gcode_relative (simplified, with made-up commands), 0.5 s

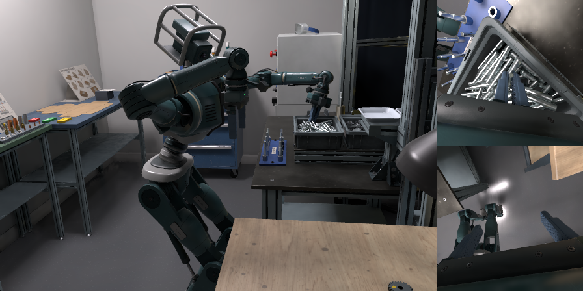R 309 -368 1098, 0 0 -100, 0 -100 0, 110. L 491 410 938, -26 -18 -95, 80 51 -32, 8. Base. Camera 576 -1472 1410, -27 91 -30, 96 27 -4

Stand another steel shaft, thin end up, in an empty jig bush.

T2 G91 G1 X-9.7 Y13.7 Z28.0 A1.3 B0.7 C0.0 S0.2
